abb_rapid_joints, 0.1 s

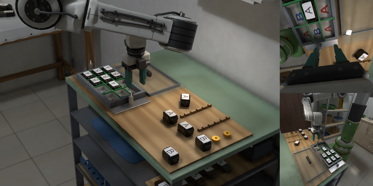R joints 25 76 -109 98 -108 74 -16, 703 194 104, 0 0 -100, 100 7 0, 49. Torso joints 494. Base. Camera 73 -993 871, 41 75 -52, 88 -47 1
MoveAbsJ [25.2,75.5,-109.1,98.4,-107.8,73.8,-15.7], vmax, fine, tool0;
g_MoveTo 49.4;
Set_torso [494.4];
Set_base [0.0,0.0,0.0];

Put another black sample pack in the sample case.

MoveAbsJ [31.9,77.0,-110.8,99.1,-106.8,72.0,-20.9], vmax, fine, tool0;
